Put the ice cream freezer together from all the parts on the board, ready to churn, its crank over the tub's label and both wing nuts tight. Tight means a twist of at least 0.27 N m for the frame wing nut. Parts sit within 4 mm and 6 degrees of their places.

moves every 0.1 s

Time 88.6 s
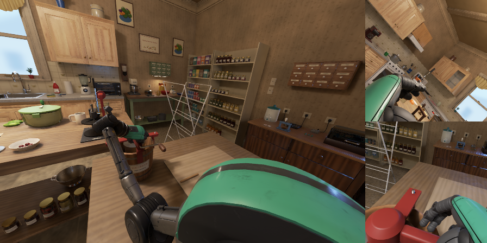C520 R446582393484587547584487552041t515519624i523574626m506574625r490540563l478539557e481594307 L359535237456491589586526545096t515512623i521394624m504394625r487393622l472396602e452615196 E440518

Rr500500502l501500505
Rr500500502
Rr500501502l501500501
hold
R499498501l500500499
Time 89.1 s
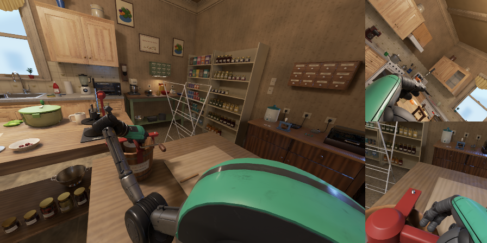C520 R446582393484587547584487552041t515519624i523574626m506574625r490540566l479539561e481594307 L359535237456491589586526545096t515512623i521394624m504394625r487393622l472396602e452615196 E440518

R499489501
R499480501l500500499
R498474501l500500499
R498474501
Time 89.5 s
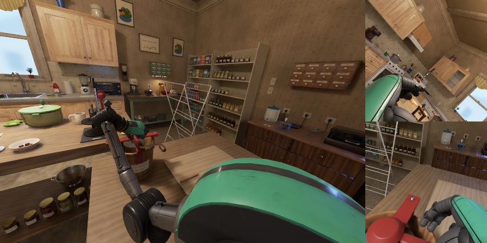C520 R446575393484587547584487552041t515519624i523574626m506574625r490541567l479539560e478591309 L359535237456491589586526545096t515512623i521394624m504394625r487393622l472396602e452615196 E440518

R499477501
R499485501
R499493501r500499500
hold
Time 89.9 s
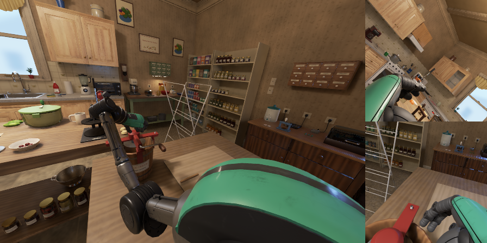C520 R446567393484587547584487552041t515519624i523574626m506574625r490541567l479539560e476587311 L359535237456491589586526545096t515512623i521394624m504394625r487393622l472396602e452615196 E440518

hold
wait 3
R498502502
R498503502
hold
